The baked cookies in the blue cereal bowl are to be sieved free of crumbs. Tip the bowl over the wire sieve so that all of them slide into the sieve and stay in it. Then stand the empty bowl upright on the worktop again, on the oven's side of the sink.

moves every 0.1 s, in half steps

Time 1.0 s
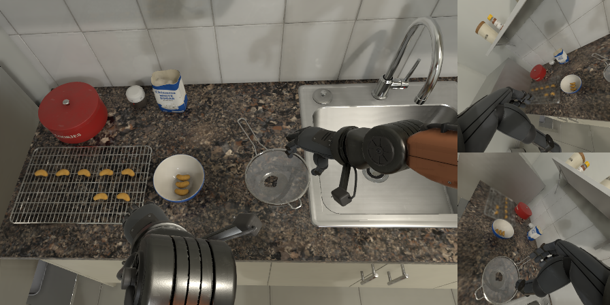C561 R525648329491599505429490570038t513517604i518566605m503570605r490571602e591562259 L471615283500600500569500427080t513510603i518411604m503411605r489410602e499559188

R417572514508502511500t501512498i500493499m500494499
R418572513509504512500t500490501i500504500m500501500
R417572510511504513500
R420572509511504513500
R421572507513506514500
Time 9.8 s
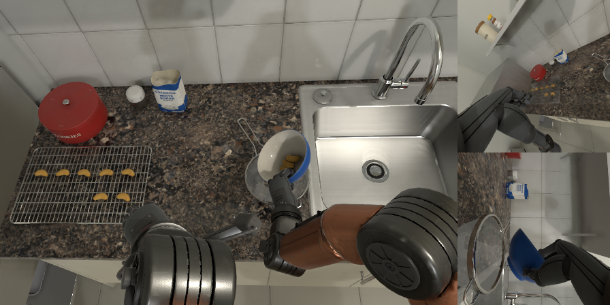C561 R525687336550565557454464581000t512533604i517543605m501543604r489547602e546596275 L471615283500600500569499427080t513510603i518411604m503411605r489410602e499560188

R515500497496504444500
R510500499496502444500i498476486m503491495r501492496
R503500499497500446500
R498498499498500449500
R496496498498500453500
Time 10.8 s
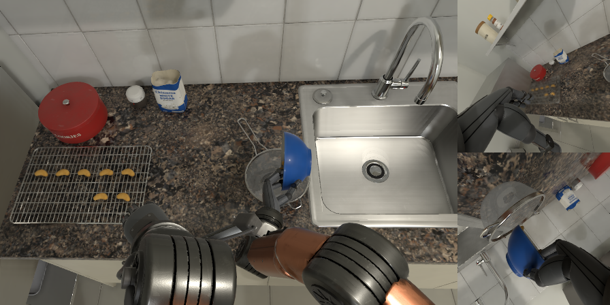C561 R527685335584506553447518583000t511534604i518542605m504544605r489549603e531608268 L471615283500600500569499427080t513510603i518411604m503411605r489410602e499560188

R496490498499500463500
R496492500499500463500
R493492501498500462500
R496494500498500462500
R496494500498500465500
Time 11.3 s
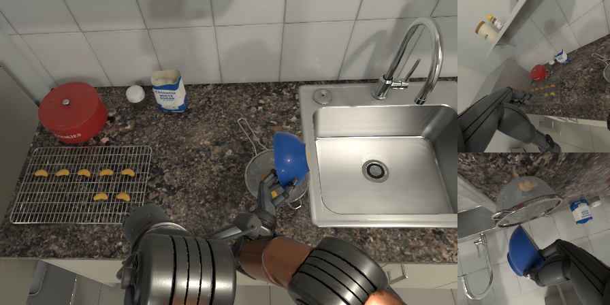C561 R526682335582481553455536582000t512534604i518543605m504544605r489549603e527614266 L471615283500600500569499427080t513510603i518411604m503411605r489410602e499560188

R496494500499500472500
R496494498500500479500
R498496499500500487500
hold
hold
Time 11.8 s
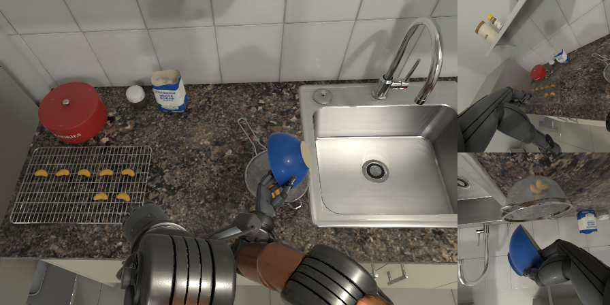C561 R525681336577466554463545581000t512534604i518543605m504544605r489549602e525618265 L471615283500600500569499427080t513510603i518411604m503411605r489410602e499560188

hold
R498492499501500510500
R492486498504498522500
R480480498506496540500
R466476500505494553500
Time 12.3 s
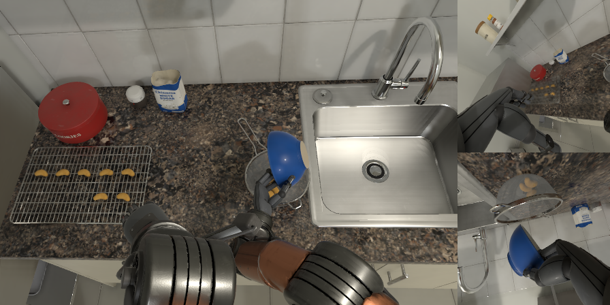C561 R523679336581478555455537581000t512534604i518543605m504544605r489549602e526613265 L471615283500600500569499427080t513510603i518411604m503411605r489410602e499560188

R452480501503490561500
R442488503504486564500
R434496505502482563500
R431502506499480561500
R428508507496480562500e517488514
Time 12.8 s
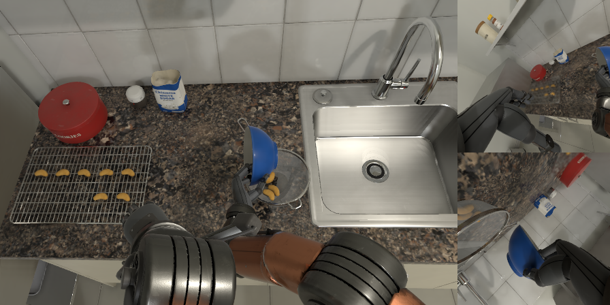C561 R506679337572523565433504574000t512533604i518543605m504544605r489549602e530604265 L471615283500600500569499427080t513510603i518411604m503411605r489410602e499560188

R428514507494480561500
R428518507493480560500
R428524507491480559500
R428528507488480560500
R430534508485480558500
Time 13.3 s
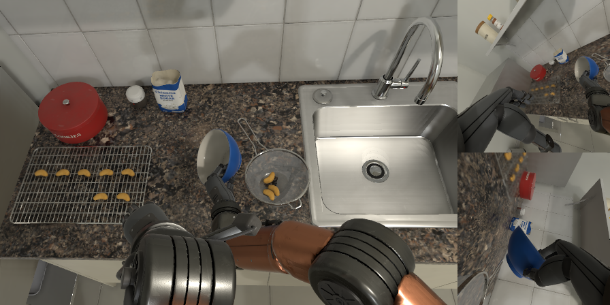C561 R486686339536561571428470563000t512533604i518543605m504544605r489549602e533606270 L471615283500600500569499427080t513510603i518411604m503411605r489410602e499559188

R431540506483480557500
R434544505482482558500
R435552503480484558500
R437558502478486557500
R443568501480490550500
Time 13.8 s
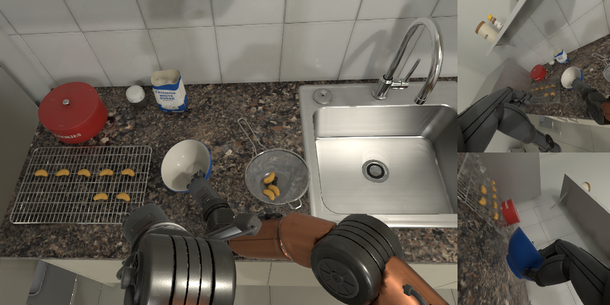C561 R466700341489580559441446560000t512533604i518543605m504544604r489548602e537622276 L471615283500600500569499427080t513510603i518411604m503411605r489410602e499559188

R450572500482494542500
R467566498490498527500
R483554498
R492540498
R496528498
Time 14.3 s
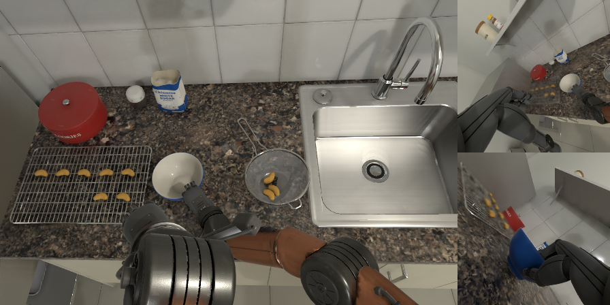C561 R458715341471581552451441564000t513533604i518543605m504543604r489547602e535643274 L471615283500600500569499427080t513510603i518411604m503411605r489410602e499559188

R498516499
R500508500
R501504498501500503500
Rt507538476i498476485m500492496
hold
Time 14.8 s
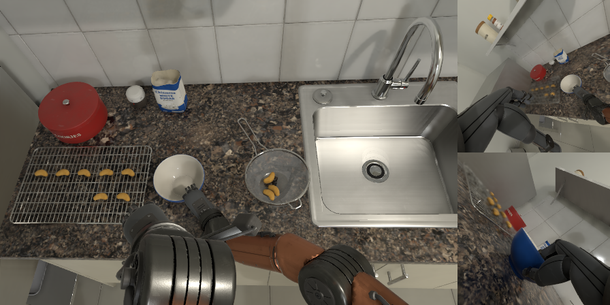C561 R457719340470580552452441564000t513533604i518543605m503543604r490546601e535647273 L471615283500600500569499427080t513510603i518411604m503411605r489410602e499559188

hold
R501498498498500499500t503521491i499487494m501496498r500497499
R503496499t499500500i501500500m501500500r500501500
Rt500498500i500502500m501502500r500503500
R502496496t500497499i500504500m500505500r500505500
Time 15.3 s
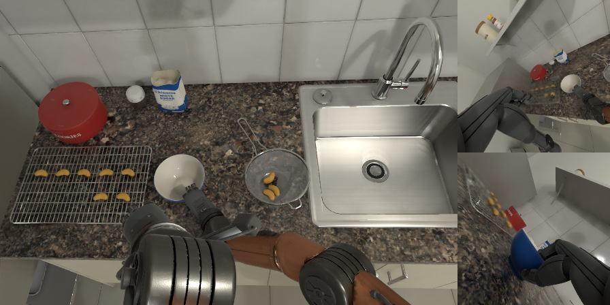C561 R458719340471581551451441565001t513530605i518544605m503544604r489547601e535646273 L471615283500600500569499427080t513510603i518411604m503411605r489410602e499559188

R502496496t500492499i500511500m500511500r500509500
R502492496t500478499i500523500m500519501r500520501
R507482492t500478499i500521500r500515501
R509466487t500486500m500515501r500512500e510454519
R513438480t500496500r500506500e518424526
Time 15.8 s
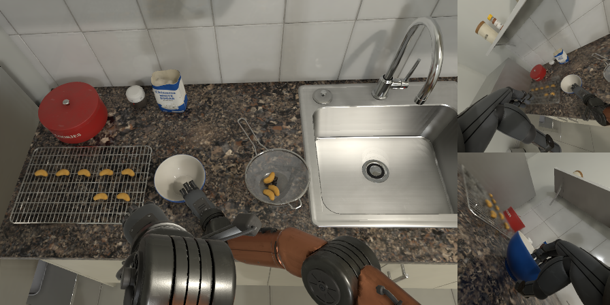C561 R459715339471581551451441565043t513509604i517567605m503564605r489566602e536640275 L471615283500600500569499427080t513510603i518411604m503411605r489410602e499559188

R518414476m500505500
R520398472
R520394472
R520396472
R520404472
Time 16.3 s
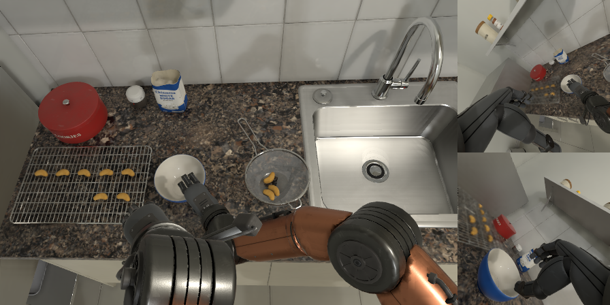C561 R464689332470580551451441564046t513509604i517569605m503569605r489569602e543612279 L471615283500600500569499427080t513510603i518411604m503411605r489410602e499559188

R516430479
R510456485
R504480493
hold
hold
